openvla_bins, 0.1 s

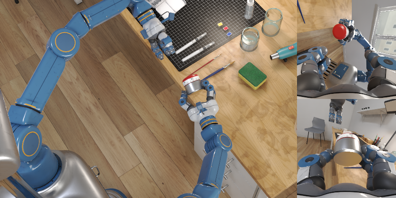R 165 -26 1749, -31 -84 44, 91 -40 -11, 53, tips 0 -37 115, 15 38 117, -16 38 117. L 62 -170 1716, 52 85 8, 21 -4 -98, 78, tips 0 51 116, 15 -49 118, -15 -49 118. Camera 2451, -8 -45 -89

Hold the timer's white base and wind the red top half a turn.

120 119 123 136 121 121 85 128 128 128 128 128 128 128 128 128 128 128 128 128 128 128 174 128 128 128 128 128 128 128 128 128
